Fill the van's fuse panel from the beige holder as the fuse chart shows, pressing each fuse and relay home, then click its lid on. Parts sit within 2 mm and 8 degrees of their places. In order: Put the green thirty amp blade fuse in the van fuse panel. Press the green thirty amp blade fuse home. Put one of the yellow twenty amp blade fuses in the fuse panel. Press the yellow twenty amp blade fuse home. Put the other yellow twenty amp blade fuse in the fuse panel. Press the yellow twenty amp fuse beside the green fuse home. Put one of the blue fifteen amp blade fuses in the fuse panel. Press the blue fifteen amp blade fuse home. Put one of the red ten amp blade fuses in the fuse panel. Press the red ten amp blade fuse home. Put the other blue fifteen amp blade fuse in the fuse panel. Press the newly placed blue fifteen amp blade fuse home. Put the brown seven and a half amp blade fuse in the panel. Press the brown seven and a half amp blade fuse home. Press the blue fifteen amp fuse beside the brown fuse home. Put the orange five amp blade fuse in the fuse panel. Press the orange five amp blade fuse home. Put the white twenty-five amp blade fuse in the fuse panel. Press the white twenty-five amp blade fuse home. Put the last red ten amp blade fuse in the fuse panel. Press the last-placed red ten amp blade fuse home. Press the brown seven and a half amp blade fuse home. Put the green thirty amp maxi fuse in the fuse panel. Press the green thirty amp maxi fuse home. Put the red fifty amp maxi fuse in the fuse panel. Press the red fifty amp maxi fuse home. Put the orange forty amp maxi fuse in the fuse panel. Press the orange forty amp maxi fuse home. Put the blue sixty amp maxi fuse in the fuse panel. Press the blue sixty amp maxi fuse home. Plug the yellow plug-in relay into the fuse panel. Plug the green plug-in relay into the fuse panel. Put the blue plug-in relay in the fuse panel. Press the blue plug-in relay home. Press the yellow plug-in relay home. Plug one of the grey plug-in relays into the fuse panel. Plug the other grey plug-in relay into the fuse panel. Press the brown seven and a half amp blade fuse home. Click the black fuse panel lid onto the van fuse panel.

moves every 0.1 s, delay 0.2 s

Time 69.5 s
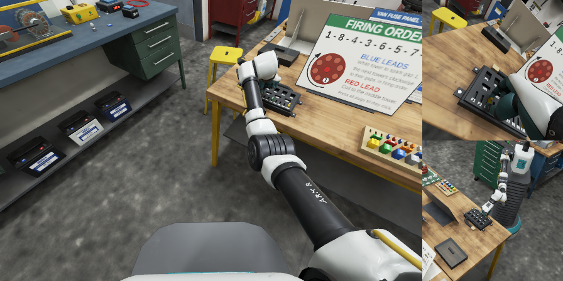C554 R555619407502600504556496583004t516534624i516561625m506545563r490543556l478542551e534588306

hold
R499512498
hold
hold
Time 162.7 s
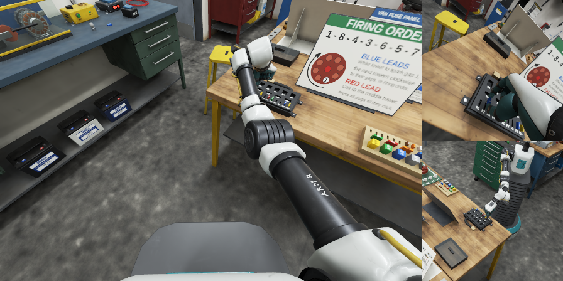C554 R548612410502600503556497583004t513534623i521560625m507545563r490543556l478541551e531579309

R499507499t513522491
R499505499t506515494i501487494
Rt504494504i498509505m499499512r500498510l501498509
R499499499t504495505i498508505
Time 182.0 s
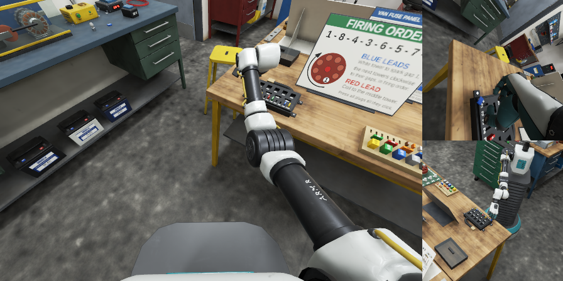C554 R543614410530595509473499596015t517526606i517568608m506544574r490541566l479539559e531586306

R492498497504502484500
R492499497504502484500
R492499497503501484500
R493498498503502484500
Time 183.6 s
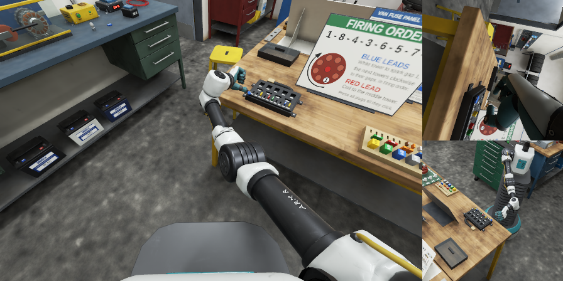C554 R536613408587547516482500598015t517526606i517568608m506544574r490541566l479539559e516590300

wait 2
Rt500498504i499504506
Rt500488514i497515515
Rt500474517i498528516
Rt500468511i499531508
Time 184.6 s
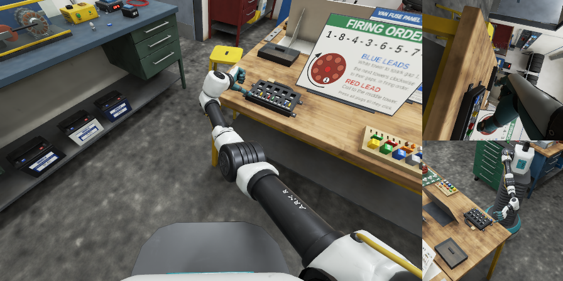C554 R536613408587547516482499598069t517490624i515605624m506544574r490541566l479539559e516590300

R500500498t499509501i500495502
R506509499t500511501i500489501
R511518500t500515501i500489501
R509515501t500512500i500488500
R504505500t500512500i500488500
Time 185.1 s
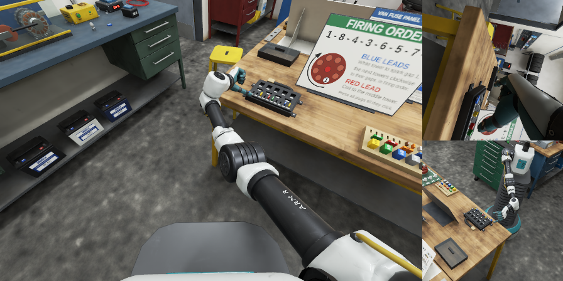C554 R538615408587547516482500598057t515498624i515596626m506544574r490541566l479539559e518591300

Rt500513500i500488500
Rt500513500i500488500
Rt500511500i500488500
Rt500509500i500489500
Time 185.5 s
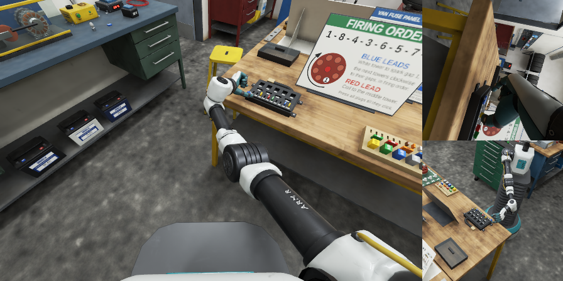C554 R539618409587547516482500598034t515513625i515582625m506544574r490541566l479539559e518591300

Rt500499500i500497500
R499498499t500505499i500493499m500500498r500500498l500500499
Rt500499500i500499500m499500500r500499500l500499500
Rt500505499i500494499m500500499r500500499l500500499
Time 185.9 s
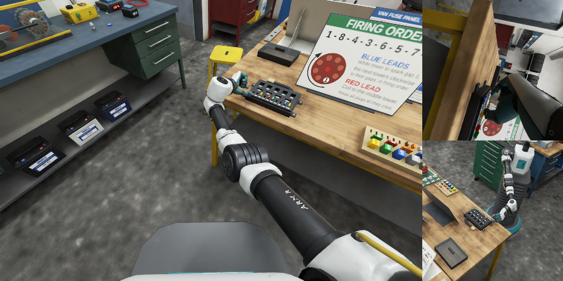C554 R539618409587547516482499598019t515522624i515569625m506544573r490541565l479539559e518591300

R499499498t500499500i499500500m500500501r500500501l500500501
R499503498t500505499i500495499m501500500r500501500l500501500
R499506499t500499500i500501500m500500501r500500501l500500501
R500506499t500504499i501496499m500500499r500500499l500500499
R500503499t500499501i500503501m499500501r500500501l500500501
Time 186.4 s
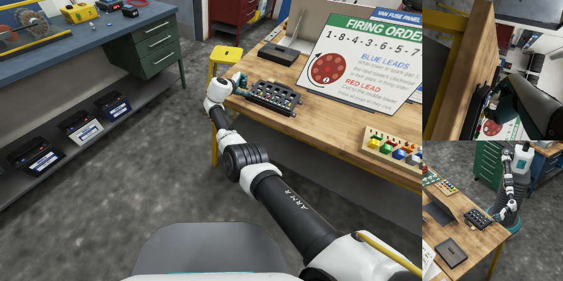C554 R539620409587547516482500598014t516525624i515566625m507543574r490541566l479539559e518591300

R499503498m500500501
Rm500500501r500500501l500500501
hold
hold
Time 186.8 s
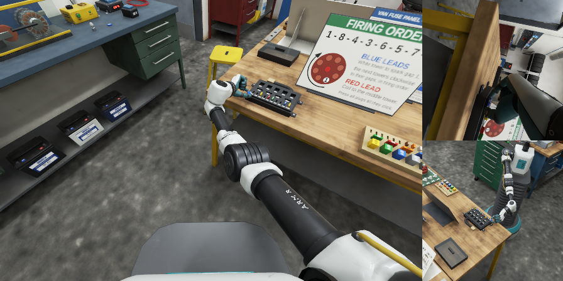C554 R539622409587547516482500598016t515524624i516568626m506543574r490541566l478539560e519591300

Rt500506500i500494500
hold
Rt500506500i500494500
Rt499505500i500494500
Rt499505500i500494500
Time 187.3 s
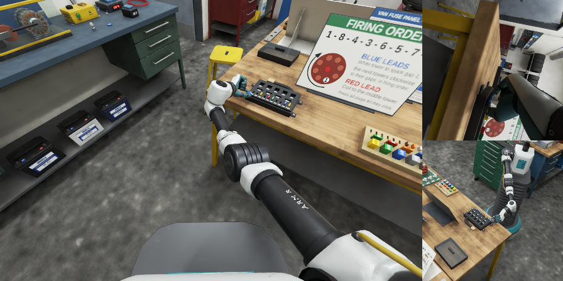C554 R539622409587547516482499598008t516530625i516563626m506543574r490541566l478539560e519591300

Rt500502499i500496499
Rt501507497i501493497m500500498r500500498l501500498
Rt502511496i502489496m500500497r500500497l501500497
Rt502513496i502489496m500500497
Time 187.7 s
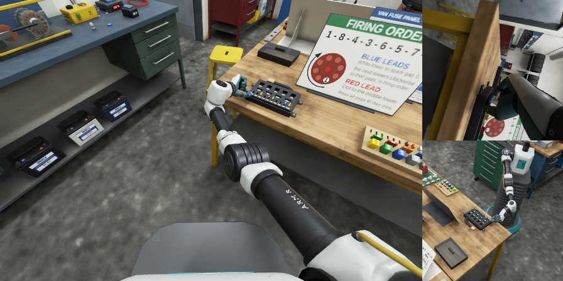C554 R539622409587547516482499598007t515530625i515561626m506543574r490541566l478539560e519591300

Rm500500497r500500497l501500497
Rm500500497r500500497
Rm500500497l500500498
Rm500500497r500500497l500500498
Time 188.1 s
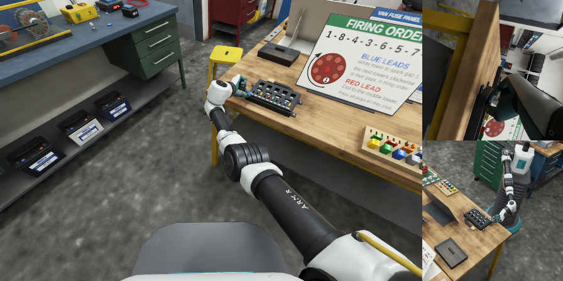C554 R539622409587547516482499598006t515531624i516561625m506544571r490540563l479539556e519591300

hold
R500497499m500500497r500500497l500501498
R500496499
R499493499m500500497r499501498l500501498
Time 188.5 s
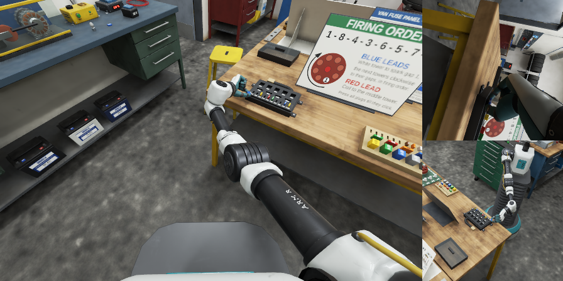C554 R539622409587547516482500598006t515532624i516561625m507544567r491540559l479540554e519591300

R499492498
R499491498
R499490498m500501498r500501499l500501499
R500484499
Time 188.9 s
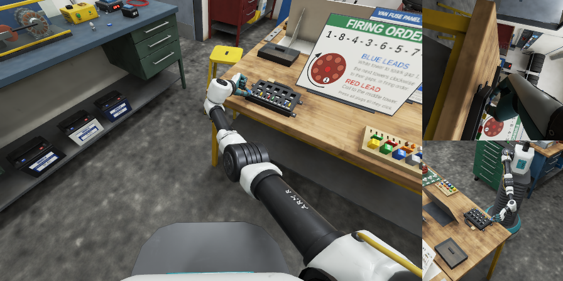C554 R539620409587547516482499598006t515532624i516561625m507544564r490541557l479541552e519591300

R502479499
R504480499501502504500t501511497r500501499
R504487499502504510500
R504493499503506514500
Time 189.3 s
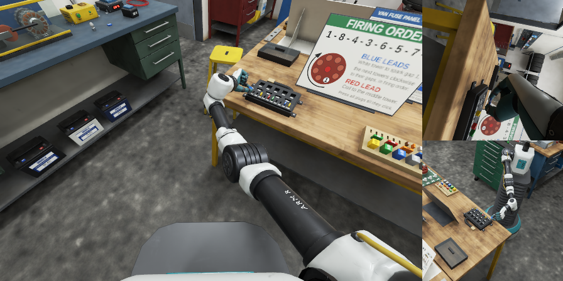C554 R540614409586549516482499598006t515531624i516561625m507545562r490542556l478542551e518591300

R503495499503506515500
R503495499503506515500
R503495499503506515500
R503496499503506515500
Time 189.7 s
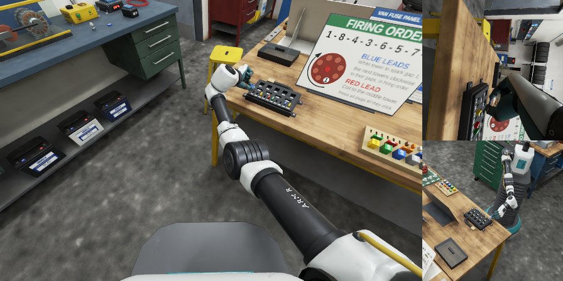C554 R541612409577563512490493599006t515531624i516561625m507545562r490542556l478542551e518590301

R504496499504506515500
R504496499504506515500
R505496499503506515500
R504496499503506515500
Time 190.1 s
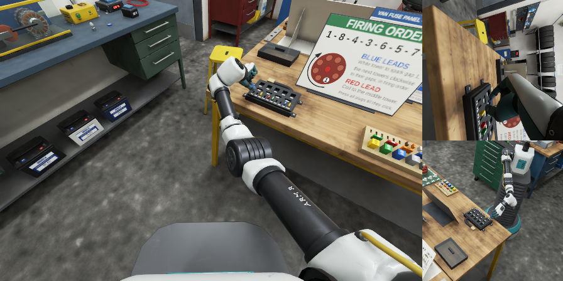C554 R543612409563577510501487599006t515531624i516561625m507545562r490542556l478542551e520589302

R505496498503506514500
R505497498503506515500
R506497499503506515500
R506497499504506515500
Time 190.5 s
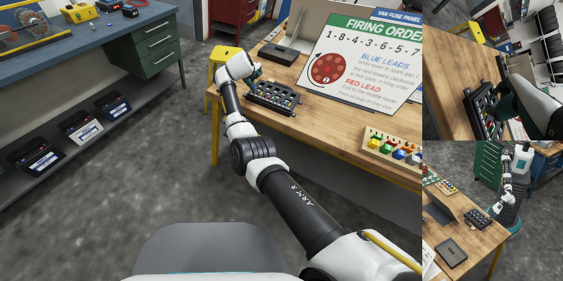C554 R544612409546588509512484598006t515531624i516561625m507545562r490542556l478542551e523588303

R506496499504506515500
R505498498503506515500
R505497498503505515500
R505497498503505515500
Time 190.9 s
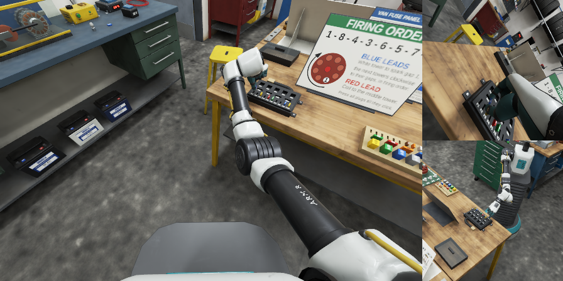C554 R546612409527596510523484596006t515531624i516561625m507545562r490542556l478542551e526589304

R505497498503506515500
R505497499503506515500
R506498498503506515500
R506498498504506515500
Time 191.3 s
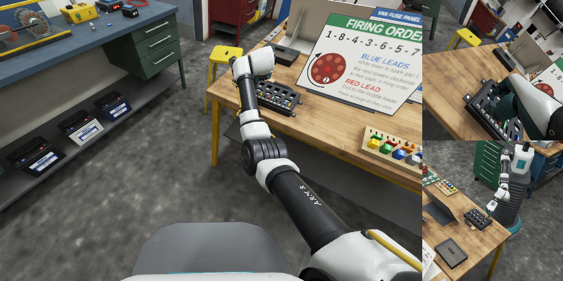C554 R547612409507599513534486593006t515531624i516561625m507545562r490542556l478542551e530591304

R506498498504506515500
R505498498503506514500
R505498498503506515500
R504499498503505514500
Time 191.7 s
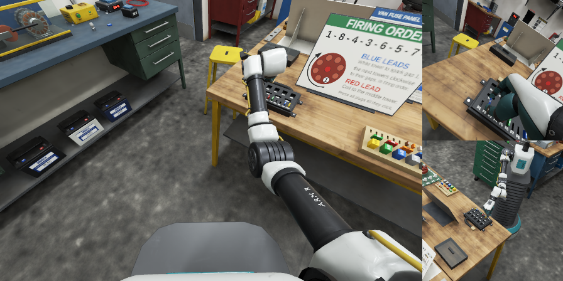C554 R550611409486597518546490588006t515531624i516561625m507545562r490542556l478542551e536593303

R504499498503505514500
R502499498503505513500
R502499499503505512500
R502502499502504509500
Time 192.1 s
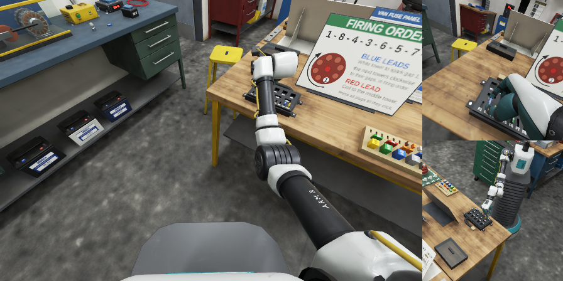C554 R550612409470593523552496585006t515531624i516561625m507545562r490542556l478542551e539595302

R503505498501502505500
R503504498
hold
hold
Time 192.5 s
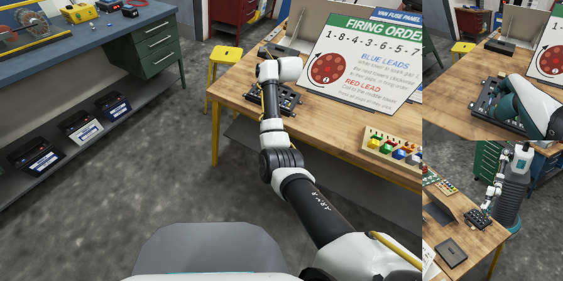C554 R552613408461588527556500583006t515531624i516561625m507545562r490542556l478542551e543598300

R499498499500500500500
hold
R498500499
R498503499
R497506499t502512497r500501500
R498506498
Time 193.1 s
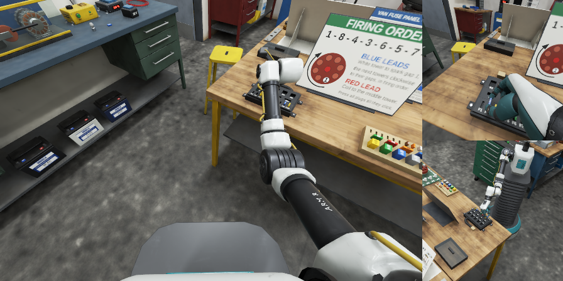C554 R552614409461588527556500583006t515531624i516561625m507545562r490542556l478542551e543598300

R498505498
R499504499
R499504499
R499504499
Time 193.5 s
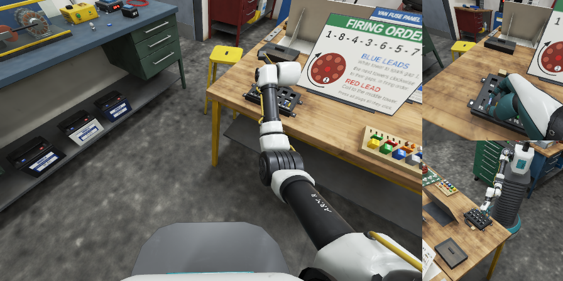C554 R551617408461588526556500583006t516532624i516561625m507545562r490543556l478542551e542599299

R499503499
R499501499
R499501499
hold
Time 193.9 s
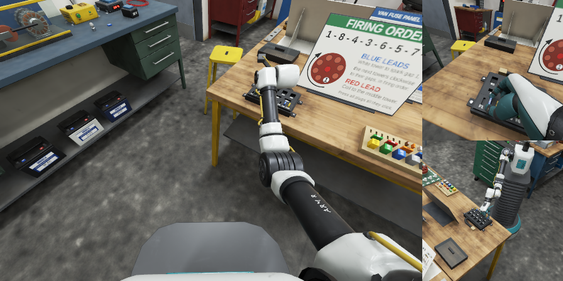C554 R551619409461588526556500583006t516532624i516561625m507545562r490543556l478542551e542599299

R499500499
hold
hold
hold
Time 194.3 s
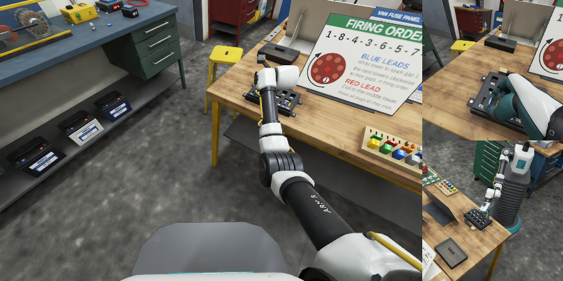C554 R551620409461588527556500583006t516532624i516561625m507545562r490543556l478542551e542600299

R500498498
hold
hold
hold
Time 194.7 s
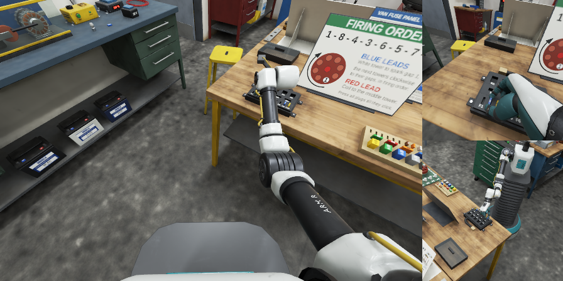C554 R551620408461588526556500583006t516532624i516561625m507545562r490543556l478542551e543600299

R500499499
hold
R499500499
hold
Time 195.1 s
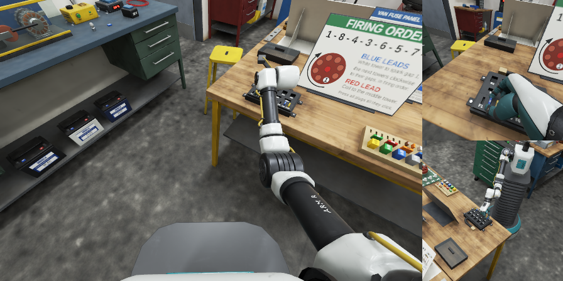C554 R552620408461588527556500583006t516532624i516561625m507545562r490543556l478542551e543600299

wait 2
R499499499t500511497
R498498499t500508498i501492498
Rt500503499i500497499
Rt500499500i500501500
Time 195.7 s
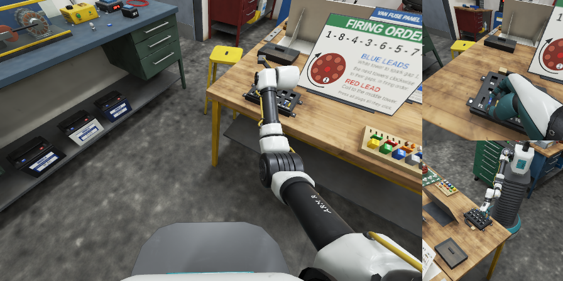C554 R552620409461588527556500583006t516532624i516561625m507545562r490543556l478542551e543600299

Rt500497500i500503500
Rt500495500i500505500
Ri500504500
hold
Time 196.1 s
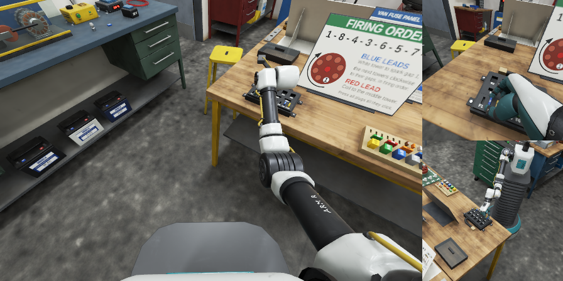C554 R551620408461588526556500583009t516529624i516563625m507545562r490543556l478542551e543600299

Rt500498500i500502500
hold
R499496499
R499493499
R499489499t500501500m500500502r500499501l500499501
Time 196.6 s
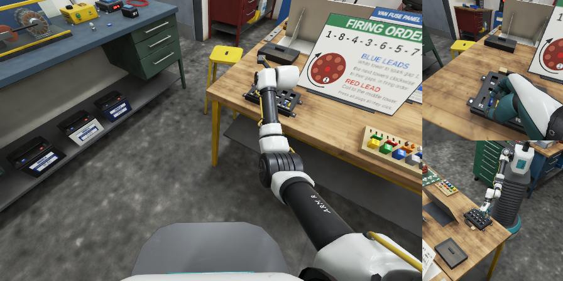C554 R551620408461588526556500583015t516526624i516567625m507545562r490543556l478542551e543600299

R499488499t499501500m500499506r500500503l501498503
R499490499498500497500m500498507r500499504l501498505
R499493500496500494500t499500500i499500500m500499507r500497505l500499504
R498495500495500492500m500500505r500498505
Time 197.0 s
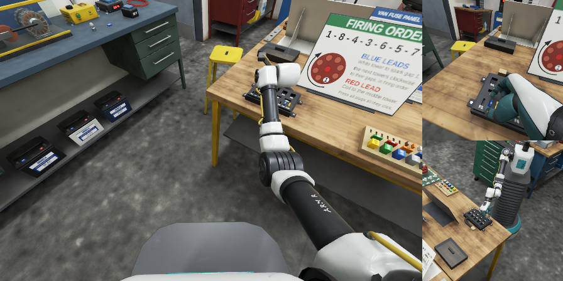C554 R551617408461588526556500583014t516526624i516567625m507544566r490543558l479540553e542598300

R497495500494500491500r500499505l500500502
R497495499493500491500m499500502
R498494500493500491500m499500502l501500502
R498495499494500490500r500500501
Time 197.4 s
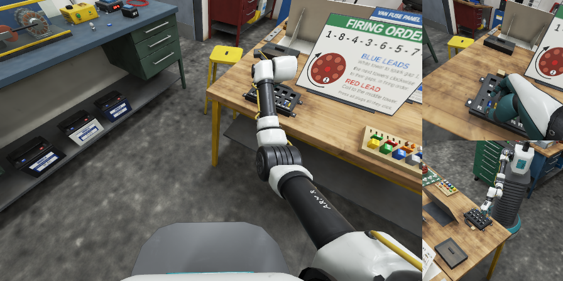C554 R551616408470593521556500583014t515526624i515567625m507543572r490540564l478539556e540595302

R497495499494500490500l500500502
R497496499494500490500
R498495500494500491500
R498496500494500491500
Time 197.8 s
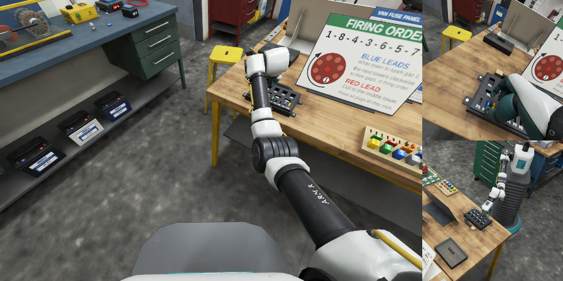C554 R551614408484598511557500582014t515526624i515567625m506543574r490540566l479539559e536588306

R498496500495500492500
R498498499495500493500
R498498499496500494500
hold
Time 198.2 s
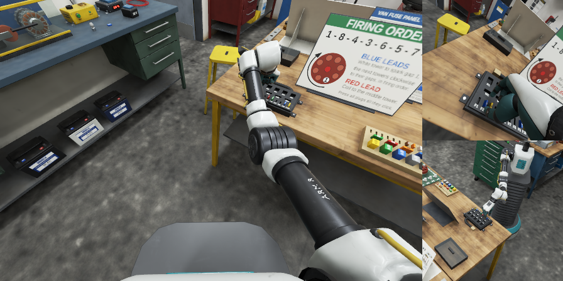C554 R551614408496600503557500583014t515526624i515567625m506543574r490540566l478539559e533582308

hold
hold
R501502498504500506500
R502505497509500512500
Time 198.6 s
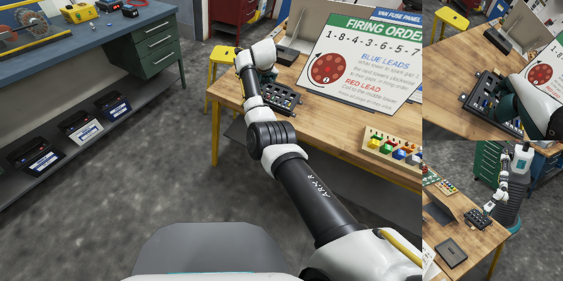C554 R551614408500600500556500583014t515526624i515567625m506543574r490540566l478539559e533580309

R504507496511500515500
R503505497510500514500
R501506498506500510500
R499506499
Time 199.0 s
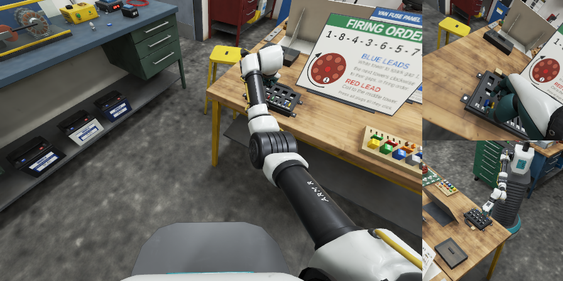C554 R552616408485598511557500582014t515526624i515567625m506543574r490540566l478539559e537591304

R498505499501500501500
R498504499
R499502498
R500500499
